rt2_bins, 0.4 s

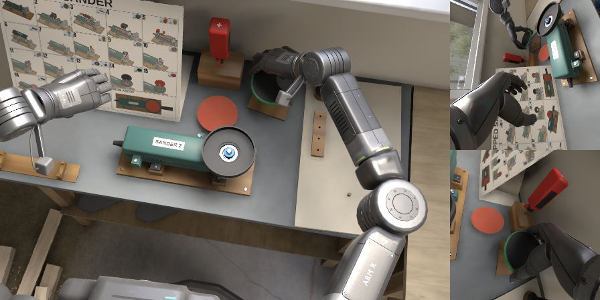R 653 -116 92, 0 0 -100, 58 82 0, 96, tips 15 -11 123, 22 106 124, 4 103 125, -13 99 122, -28 96 106. L 485 259 222, 44 25 -86, -49 87 0, 63, tips 15 -8 124, 21 -86 126, 4 -86 126, -12 -86 121, -28 -88 109. Base. Camera 72 -94 1143, 36 5 -93, 16 -99 0

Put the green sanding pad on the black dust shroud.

0 79 147 164 127 127 154 26 127 128 129 128 128 128 128 128 128 128 128 128 128 128 128 128 128 128 128 128 128 87 128 128 128 128 128 128 128 128 128 128 128 128 128 128 128 128 128 128
